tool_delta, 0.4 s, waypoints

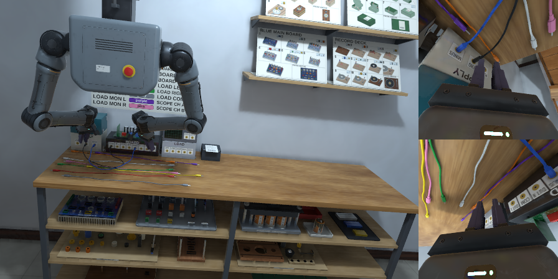R -266 654 1671, 29 91 31, -72 -1 69, 20. L -666 659 1689, -31 91 29, -69 0 -72, 20. Base. Camera 1549, 4 32 95, 99 -11 0

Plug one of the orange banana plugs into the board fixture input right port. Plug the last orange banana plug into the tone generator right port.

R443453527524499550500 L477526508479500455500 B500500500
